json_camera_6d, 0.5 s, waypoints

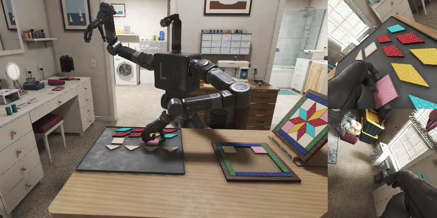R -435 -445 1295, -1 94 35, -67 25 -69, 96, tips 15 -12 123, 21 106 124, 4 106 125, -13 107 122, -28 104 102. L -53 167 1000, -2 94 34, 100 3 -3, 38, tips 15 -11 114, 15 -83 115, 7 -44 74, -9 -40 66, -22 -39 59. Base. Camera 514, 1 -94 -35
{"right": {"position": [-0.435, -0.445, 1.295], "rotation": [0.738, 0.241, -0.630, -0.675, 0.251, -0.694], "gripper": 0.096, "thumb": [0.015, -0.012, 0.123], "index": [0.021, 0.106, 0.124], "middle": [0.004, 0.106, 0.125], "ring": [-0.013, 0.107, 0.122], "little": [-0.028, 0.104, 0.102]}, "left": {"position": [-0.053, 0.167, 1.000], "rotation": [0.037, -0.342, 0.939, 0.999, 0.028, -0.029], "gripper": 0.038, "thumb": [0.015, -0.011, 0.114], "index": [0.015, -0.083, 0.115], "middle": [0.007, -0.044, 0.074], "ring": [-0.009, -0.040, 0.066], "little": [-0.022, -0.039, 0.059]}, "base": [0.000, 0.000, 0.000]}

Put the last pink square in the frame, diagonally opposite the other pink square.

{"right": {"position": [-0.436, -0.444, 1.294], "rotation": [0.738, 0.240, -0.630, -0.675, 0.253, -0.693], "gripper": 0.096, "thumb": [0.015, -0.012, 0.123], "index": [0.021, 0.106, 0.124], "middle": [0.004, 0.106, 0.125], "ring": [-0.013, 0.107, 0.122], "little": [-0.028, 0.104, 0.102]}, "left": {"position": [-0.053, 0.169, 1.002], "rotation": [0.047, -0.347, 0.937, 0.999, 0.025, -0.041], "gripper": 0.030, "thumb": [0.016, -0.015, 0.109], "index": [0.016, -0.078, 0.110], "middle": [0.007, -0.044, 0.074], "ring": [-0.009, -0.040, 0.066], "little": [-0.021, -0.039, 0.060]}, "base": [0.000, -0.001, -0.001]}
